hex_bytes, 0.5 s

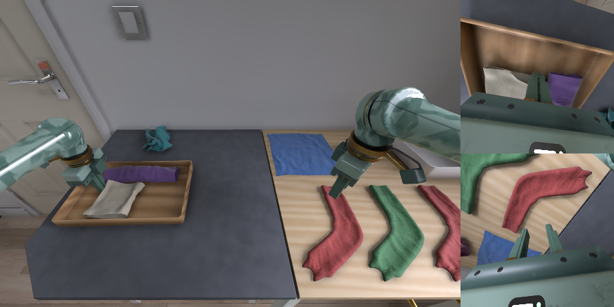R 266 367 281, 0 100 1, -76 1 -65, 35. L -411 477 369, 0 100 0, 0 0 100, 2. Base. Head 0 42. Camera 500, 0 67 74, 100 0 0

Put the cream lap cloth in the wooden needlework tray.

800800800800800800AF58148267FB800800800E41800800800800800
